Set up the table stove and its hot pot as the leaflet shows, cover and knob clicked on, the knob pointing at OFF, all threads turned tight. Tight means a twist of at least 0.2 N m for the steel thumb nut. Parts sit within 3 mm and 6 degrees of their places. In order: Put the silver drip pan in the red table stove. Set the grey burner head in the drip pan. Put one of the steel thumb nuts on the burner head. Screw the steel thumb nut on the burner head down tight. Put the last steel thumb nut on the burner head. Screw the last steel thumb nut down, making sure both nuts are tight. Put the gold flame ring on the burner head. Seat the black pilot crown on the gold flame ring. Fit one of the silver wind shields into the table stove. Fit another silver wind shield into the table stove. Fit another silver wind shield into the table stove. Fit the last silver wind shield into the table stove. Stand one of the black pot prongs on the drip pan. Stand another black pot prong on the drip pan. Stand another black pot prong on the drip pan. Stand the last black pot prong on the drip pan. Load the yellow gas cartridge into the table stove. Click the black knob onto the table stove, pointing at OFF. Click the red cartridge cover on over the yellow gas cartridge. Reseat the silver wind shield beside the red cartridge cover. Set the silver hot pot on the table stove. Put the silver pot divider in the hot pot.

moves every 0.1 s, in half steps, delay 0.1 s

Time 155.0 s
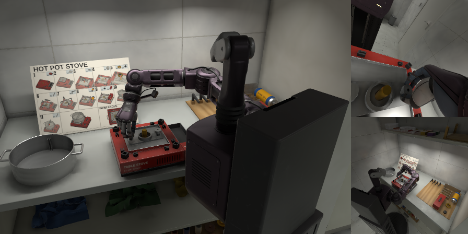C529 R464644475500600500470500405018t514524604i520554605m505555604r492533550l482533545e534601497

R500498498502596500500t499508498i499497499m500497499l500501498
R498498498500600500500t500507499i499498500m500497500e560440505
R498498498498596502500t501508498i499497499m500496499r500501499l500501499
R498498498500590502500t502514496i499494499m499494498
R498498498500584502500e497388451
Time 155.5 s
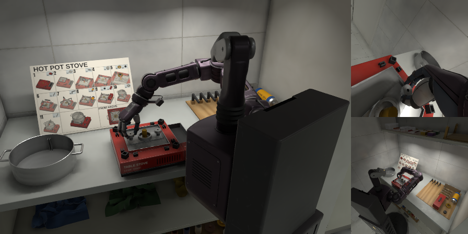C529 R464644475500600500409500459020t512523604i520555605m506556605r492535548l482535543e548583497

R498498498498574500500t501514496i499493499m499493498r499501499
R500500498498568500500e474422444
R500500500500574498500t501513497i499494499e480470473
R500500500500586500500t502510497i499496498m500495498r500501500
R498500500500598500500t502507498
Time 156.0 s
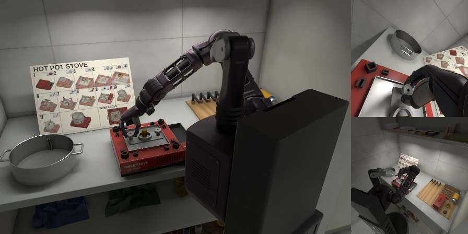C529 R464644475501600500403501524019t512524604i520555606m505556605r491536547l482535543e542567487

R498500500500602500500t501505499i499497499m500496499e445504478
R498498500502602500500t500506499m500496499r500500501l500500501e440522485
R500498500500604500500t500512497i499494499m500494498e432510468
R500500498500602500500t501517495i499493498m500493497e426486439
R500498498502602498500t501514496i499494499m500495498r500500499e427486431
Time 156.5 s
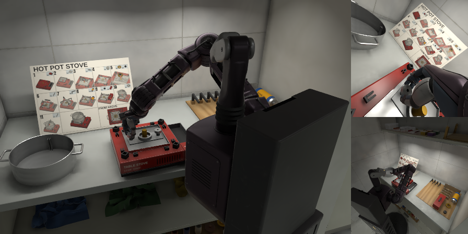C529 R464644475500600499460501592020t513522605i520554605m505555605r491536548l481535544e526567478

R500498498502586498500t501512497i499496499l500500499
R502498498500550500500t501510498m500496499
R502498498500516500500t501508498i499497499
Rt501507498m500497499l501500500
Rt500506499i499498500r500500501l501499501
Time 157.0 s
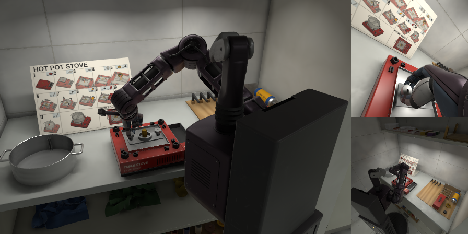C529 R464644475500600500508500600020t512523605i520555605m505556605r492536547l481535543e518568472

Rt500503499i500499499m500498499l500500501
Rt500501500i500499500m500499500r500500499l499500500
Rt500498500i500501500m500502500r500500499
Rt500497500i500504500m500504500l500500499
Rt500493500i500507500m500507500r500500501l501500501
Rt500495500i500507500m500505500r500498503l501499502
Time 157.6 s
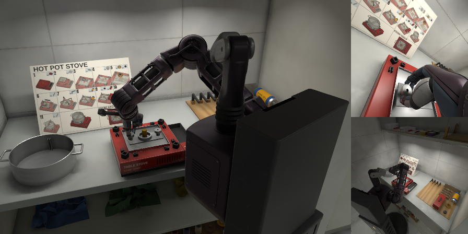C529 R464644475500600500507500600028t513519605i520559605m505560605r492536547l481535543e518568472

Ri500504500r500498505l501498503
Rr500499503l500499503
Rr500500502
Rr500500502l500500501
R500500500500486500500l501500501
R500500500500448500500r500500502l501500501e532488519
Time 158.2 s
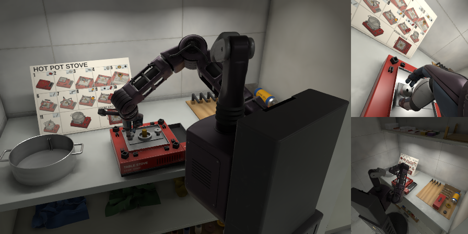C529 R464644475500600500507500600035t512515605i520563605m505563605r492534552l481533547e519568472

R500500498500414500500t500501500r500500502l500500501
R503498496500400500500l500500501e568504559
R501500496498398502500r500500502l500500501e577532580
R500500500498398502500l500500501
R500500500500398502500l500500501
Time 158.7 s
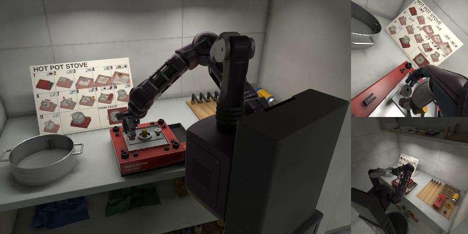C529 R464644475500600499435501576034t513516605i520563605m505563605r492534555l482533548e536571487

R500500498500398500500
R500500498500400500500
R498498500500408502500l501500501
R498498500500414502500
R498500498498418502500
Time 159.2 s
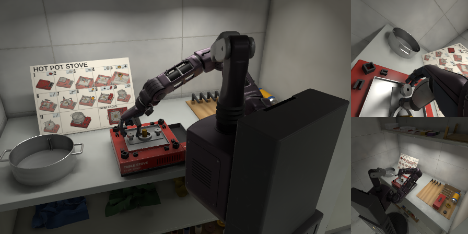C529 R464644475500600501400500500034t513516605i520563605m505563605r492534556l482533550e548579496

R498500498498416502500
R498500500500412500500
R498500500500404500500
R499500496500398500500
R501500496500396502500e432540484
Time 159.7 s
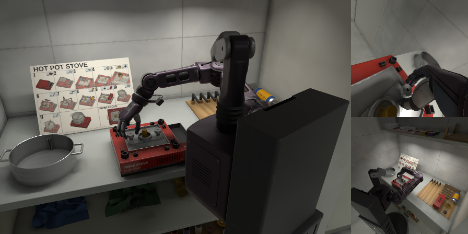C529 R464644475501600499430500428034t513516605i520563605m505563605r492534556l482533550e542600500

R501500496500416502500e439504477
R499498496500454500500
R498498498502486500500
hold
hold
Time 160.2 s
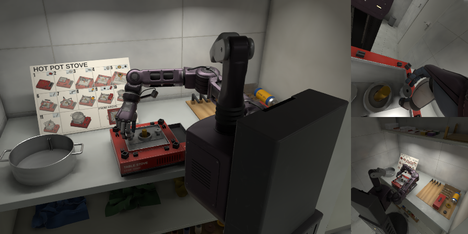C529 R464644475499600499471499404034t513516605i520563605m505563605r492534556l482533550e534600497

R500500498t500506500i500494500m500495500
hold
R500500498i500494500m500495500
Rt500504499
Rt501517495i499492498m500492497r500500498l500500499
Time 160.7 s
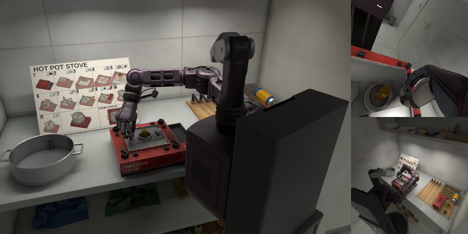C529 R464644475500600499471499404022t513522604i520557606m505557605r492534556l482533550e534600497

Rt503530488i498485495m499486494l500500498
Rt504534484i497482493m499483492r500500497
Rt504530486i498484494m499485493l500500498
Rt503527488i498485495m500486494r500500498l500500498
Rt503524491i498487496m501489496r500500498
R499498496502518498500t502519493i498490497m501491497r500500498l501500498
R499500496502556498500t501513496i498493498m500493498r500500498
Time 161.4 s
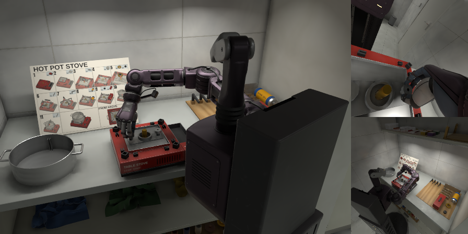C529 R464644475500600499471499404018t513525604i521555605m505556605r492534552l482533547e534600497

R501500496500588500500t501510498i498495499m500495499r500500498l500501498e566464518
R500500498500600502500t500507498i498496499m500497499r500500498l500500498
R500500498500598500500t501506498i499497499m500498499r500501498l500500498
R498500498500592500500t501504499i499497499m500498499l500501499e527412480
R498498498498588502500t501507498i499496499m500496499r499502500l500501501
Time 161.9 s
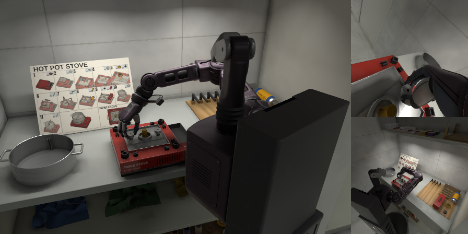C529 R464644475501600500412501453020t512523604i520556605m505557605r492534549l482534544e547585498

R500498498498580502500t501514496i499493498m500494498
R500498498498572500500t502522493i498489497m500490497
R500500498500572498500t503524491i498488496m500489495r500500499l500500499e475452462
R498500498500582498500e476490484
R498498500500596500500t503520493m500489496r500501498
